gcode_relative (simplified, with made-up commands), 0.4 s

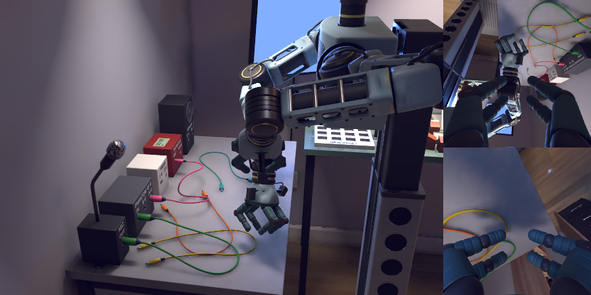R 249 236 47, 3 40 -92, -80 56 22, 28, tips 19 -22 109, 19 22 109, -19 22 109, -19 -22 109. L 248 314 294, 11 -66 -74, 99 17 0, 31, tips 19 24 131, 19 -23 131, -19 -23 131, -19 24 131. Base. Camera 162 1184 717, 17 -90 -41, -98 -18 -2

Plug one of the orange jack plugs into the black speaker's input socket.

T1 G91 G1 X2.3 Y1.9 Z-9.9 A0.0 B0.0 C0.0 S27.8
T2 G91 G1 X0.0 Y0.0 Z0.0 A0.0 B0.0 C0.0 S30.7
